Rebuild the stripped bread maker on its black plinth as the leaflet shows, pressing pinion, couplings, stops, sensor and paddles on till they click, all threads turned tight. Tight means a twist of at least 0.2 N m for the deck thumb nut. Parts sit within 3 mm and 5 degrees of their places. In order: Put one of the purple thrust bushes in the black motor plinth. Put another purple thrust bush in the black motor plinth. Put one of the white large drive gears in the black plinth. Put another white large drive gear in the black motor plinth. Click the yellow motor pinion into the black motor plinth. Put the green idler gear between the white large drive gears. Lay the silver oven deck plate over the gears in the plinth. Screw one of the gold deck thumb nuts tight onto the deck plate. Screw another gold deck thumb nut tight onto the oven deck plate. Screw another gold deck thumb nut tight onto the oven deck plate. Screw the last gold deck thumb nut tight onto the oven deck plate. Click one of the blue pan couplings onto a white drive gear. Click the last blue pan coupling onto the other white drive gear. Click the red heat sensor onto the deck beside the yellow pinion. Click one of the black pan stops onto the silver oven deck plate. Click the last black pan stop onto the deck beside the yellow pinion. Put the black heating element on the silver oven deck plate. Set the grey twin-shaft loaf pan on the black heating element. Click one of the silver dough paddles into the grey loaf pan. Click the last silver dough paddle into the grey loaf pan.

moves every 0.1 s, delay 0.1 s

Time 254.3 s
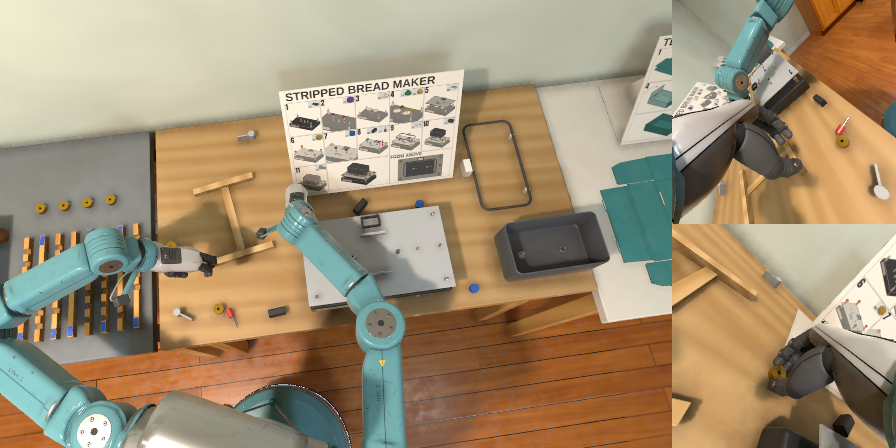C572 R472791358500600500496500600020t515528625i524563626m507562626e518733277 L419759311500600500402500480034t516478625i524429626m506429625e334722272

Rt501512497
R500499500t501510497
R500491500i499495499m500496498
R501481500
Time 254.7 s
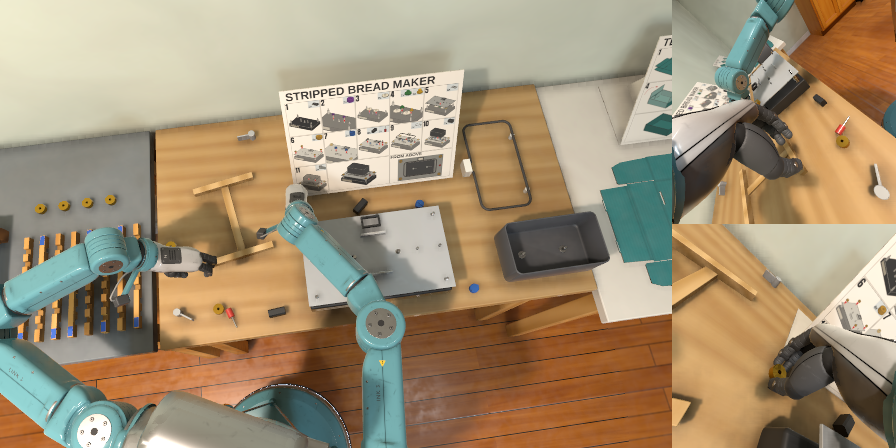C572 R472791358500600500496500600018t515530624i524563625m507563626e518733277 L419759311500600500402500480034t516478625i524429626m506429625e334722272

R506468501
R515461503
R530464505499499501500t501510497m499495498
R544474507499498500500
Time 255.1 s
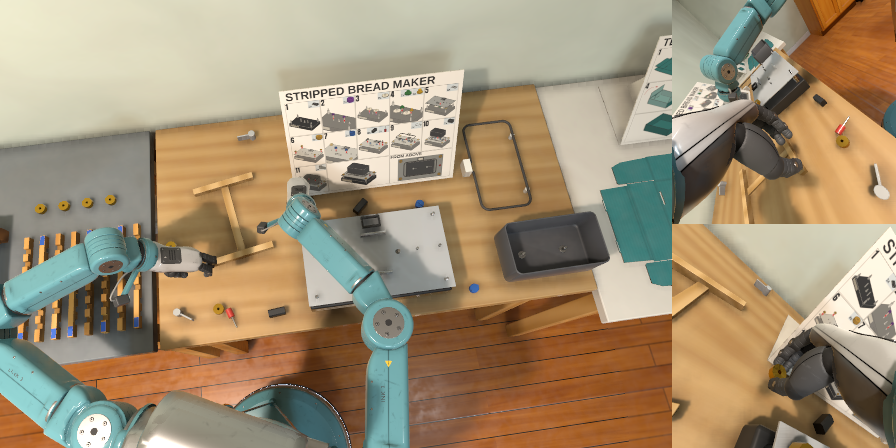C572 R476777359500600500496500600018t515530624i524563626m507563625e524726277 L418759311500600500402500480034t516478625i524429626m506429625e334722272

R552483509i499494498
R554488510500498500500e529494494
R555491509e526495495
R555491508500498500500t501511497e524497493
